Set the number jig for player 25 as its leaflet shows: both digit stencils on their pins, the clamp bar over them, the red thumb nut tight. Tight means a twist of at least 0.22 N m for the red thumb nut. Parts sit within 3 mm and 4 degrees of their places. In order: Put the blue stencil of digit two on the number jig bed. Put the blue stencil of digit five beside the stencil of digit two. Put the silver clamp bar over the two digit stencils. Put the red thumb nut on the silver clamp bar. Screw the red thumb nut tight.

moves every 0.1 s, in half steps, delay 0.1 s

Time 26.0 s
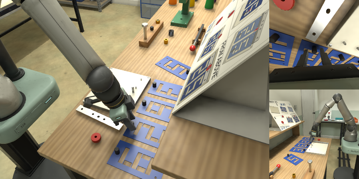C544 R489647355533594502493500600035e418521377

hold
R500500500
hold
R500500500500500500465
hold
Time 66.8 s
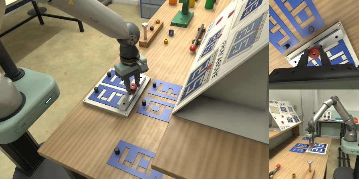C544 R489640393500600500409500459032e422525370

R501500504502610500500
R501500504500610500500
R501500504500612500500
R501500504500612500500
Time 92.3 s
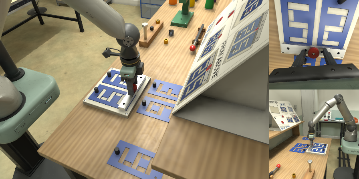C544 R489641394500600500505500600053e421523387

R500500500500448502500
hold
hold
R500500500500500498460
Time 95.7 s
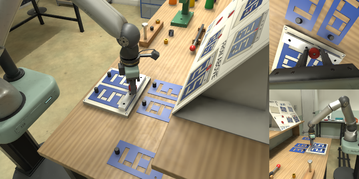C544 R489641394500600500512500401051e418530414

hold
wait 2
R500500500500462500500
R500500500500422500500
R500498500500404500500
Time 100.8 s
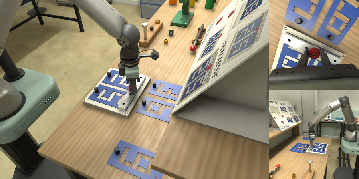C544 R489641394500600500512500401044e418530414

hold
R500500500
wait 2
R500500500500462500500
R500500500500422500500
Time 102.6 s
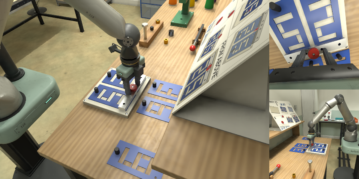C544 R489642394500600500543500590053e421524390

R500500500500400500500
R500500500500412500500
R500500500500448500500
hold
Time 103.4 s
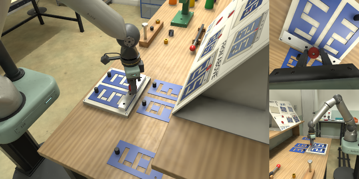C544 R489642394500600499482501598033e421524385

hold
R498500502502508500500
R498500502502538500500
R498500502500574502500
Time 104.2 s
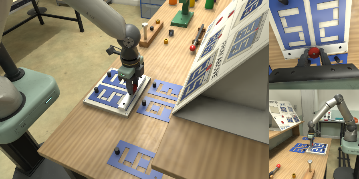C544 R489641394500600500556500583033e421524390

R502500502500612500500e497506541
R502500502500612500500
R501500504500610500500
R502500500500612500500
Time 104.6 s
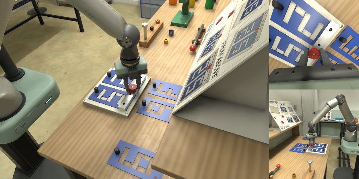C544 R489641394500600501600500504034e420525400

R500502500498610500500
R500502498498610500500
R500502500500612500500
R500500500500606500500
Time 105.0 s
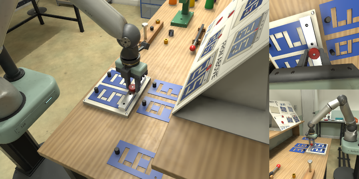C544 R489642394501600500577500436033e419527406

R498500500500592502500
R498500500500574500500
R498500502500552500500
R498500502500536500500
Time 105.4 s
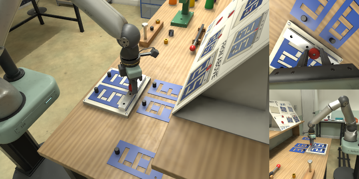C544 R489642394501600500521500402034e418530414

R498500502500520500500
hold
hold
R498502502500502502520
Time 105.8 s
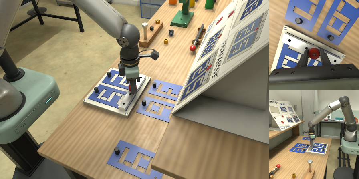C544 R489641394501600500512500401033e418530415

hold
hold
hold
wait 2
R500488500500500500503
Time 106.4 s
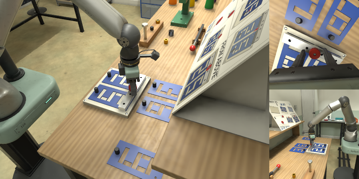C544 R489642394500600500511500401053e419530415

R500472500500498500511
R496452499502498498500
R494438499501496496508
R486436498500490490500
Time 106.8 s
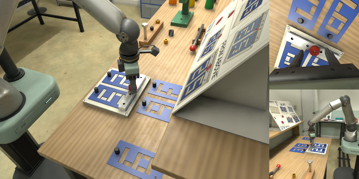C544 R489634394501600501513500401072e413525412

R477442498500484486508
R469446497501480482500
R465450496500478478507
R465450496498478476500
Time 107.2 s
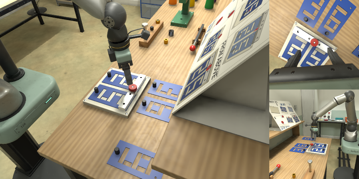C544 R483621393514599502525498403087e397514404

R467452495498478478503
R473464496497482484500
R483478497498490488500
R494492501499496494500
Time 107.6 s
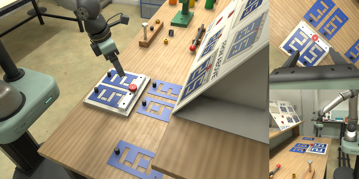C544 R477612392527596504538493408090e384508394

R498498500
R500500500
hold
R500500500500498500497
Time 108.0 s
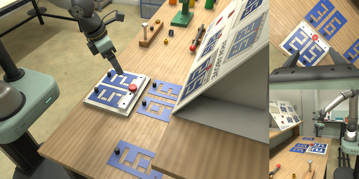C544 R476611392530595504539491408090e382507391

R504506501498494502500
R508512501497488505495
R512520502493478507500
R516524501489470510494
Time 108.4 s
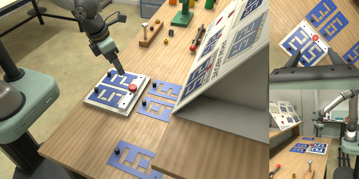C544 R478614393526596504549490413082e386509394

R519528503490466512500
R518530501492466511493
R518530501492464511500
R519528503494464513494
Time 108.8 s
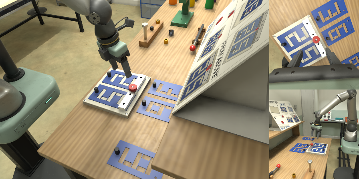C544 R481619393518598502568489427069e394512399

R519528503494466513500
R520528501494466511494e546526519
R518528501496464511500e545526517
R518530501498464512497
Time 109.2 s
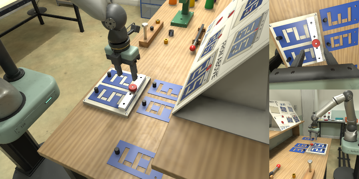C544 R486626393508600501586494449057e405517403

R516532501498470511500
R512534502497478507500
R506538501499488504500
R504542499500494502500
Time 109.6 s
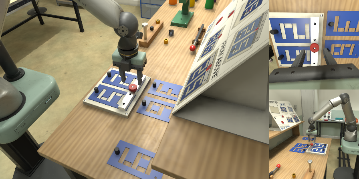C544 R489634394500600500595500469054e415524406

R500538500
R500528500
R500516500
hold
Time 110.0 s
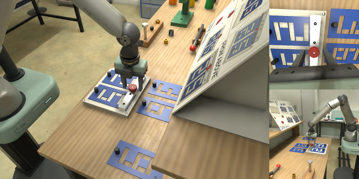C544 R489641394500600500595500470054e419527406

hold
hold
R500500500500500500460
R500500500500500500460
R500500500500500500460
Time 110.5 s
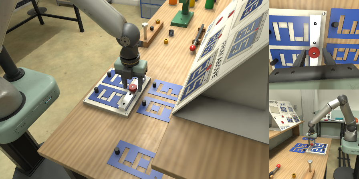C544 R489641394500600500595500469035e419527406

R500500500500500500490
R500500500500504500490
R500500500500510500490
R500500500500514500500
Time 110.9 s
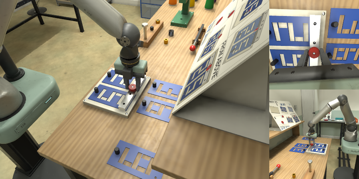C544 R489641394500600500594500467033e419527407

R500500500500516500500
R500500500500514500500
R500500500500510500500
R500500500500506500500
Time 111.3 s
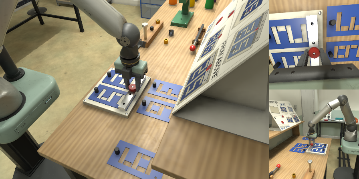C544 R489641394500600500591500459033e419527407

R500500500500504500500
hold
hold
R500500498500510500500
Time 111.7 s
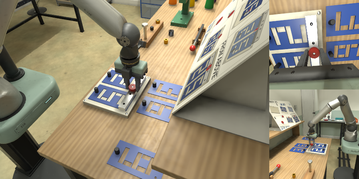C544 R489641394500600500591500458033e419527407

R500500498500518500500
R500500500500520500500
R500500502500518500500
R500500502500512500500
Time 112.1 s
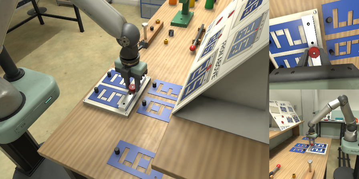C544 R489641394500600500584500446032e419527409

R500500500500506500500
R500500500500504500500
hold
hold
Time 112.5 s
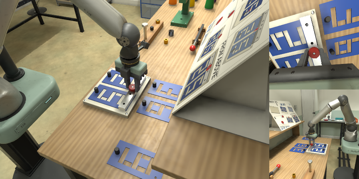C544 R489641394500600500583500444032e418527409

R500500500500510500500
R500500500500516500500
R500500500500516500500
R500500500500514500500
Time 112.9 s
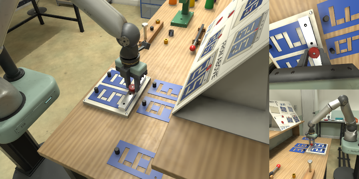C544 R489641394500600500579500438032e418528410

hold
R500500500
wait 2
R500500500500502500521
hold
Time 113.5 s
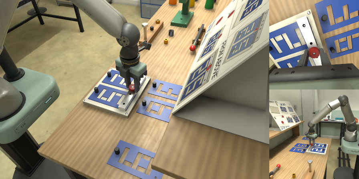C544 R489641394500600500577500436032e418528410

hold
hold
hold
hold
R500488500500500500503
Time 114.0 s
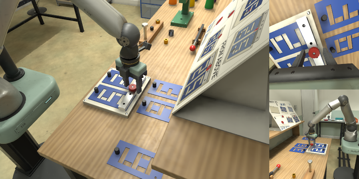C544 R489641394500600500576500436053e418528410

R500472500500500500511
R498452500500498498500
R494438499499496496507
R486436498501492492500
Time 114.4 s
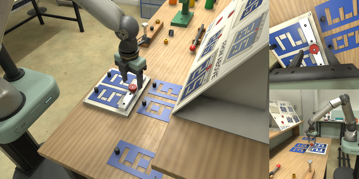C544 R488631394502600500577499437071e413523408

R477442496502486486508
R469448495501480480500
R465450498500476478508
R465452498498476478500
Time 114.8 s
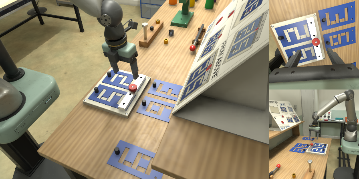C544 R483620393514599502584489446087e401515402

R467454495498478478503
R473464496499484482500
R483476497498490488500
R494490501
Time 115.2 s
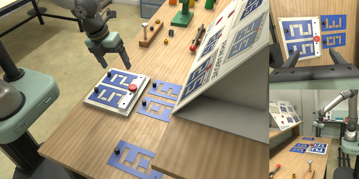C544 R476611392528596504588476459090e384507390

R498498500
R500500500500500500500
hold
R500500500
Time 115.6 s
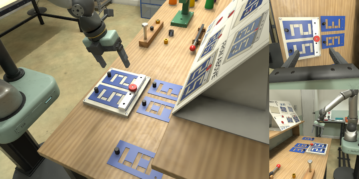C544 R476610392530595504588474460090e382507388

hold
hold
hold
hold
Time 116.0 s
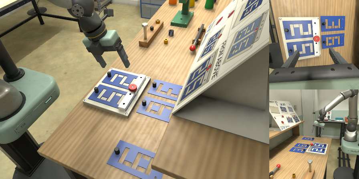C544 R476610392529595504588474460090e382507388

hold
hold
hold
hold
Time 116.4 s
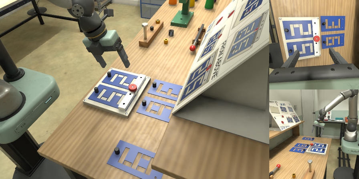C544 R476610392529595504588474460090e382507388

done
